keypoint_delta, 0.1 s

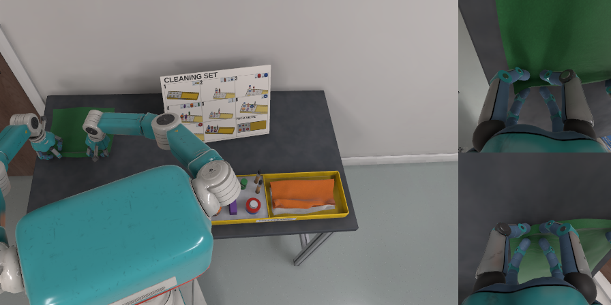R -407 1353 735, -16 99 2, -75 -13 65, 24, tips 0 -19 122, 19 0 122, 0 19 122, -19 0 122. L -572 1353 722, 16 99 3, 63 -12 76, 27, tips 0 21 122, 20 0 122, 0 -20 122, -21 0 122. Base. Camera 2167, 7 87 48, 100 -8 0

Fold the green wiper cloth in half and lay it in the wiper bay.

R501502501494498505506500496t500504498i493500497m500493497r507500497 L499502500483502479518496521t500484492i477500487m500522488r523500488 B500500500
